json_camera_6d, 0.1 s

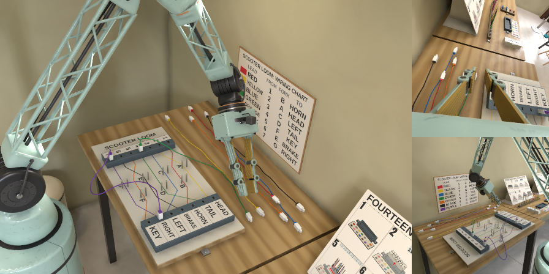R 130 157 1334, 19 98 -3, -84 15 -52, 27. Camera 1029, 4 -80 -59
{"arm": {"position": [0.130, 0.157, 1.334], "rotation": [0.506, -0.128, -0.853, -0.841, 0.145, -0.521], "gripper": 0.027}}

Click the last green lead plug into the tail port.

{"arm": {"position": [0.135, 0.187, 1.350], "rotation": [0.342, -0.110, -0.933, -0.917, 0.178, -0.357], "gripper": 0.027}}
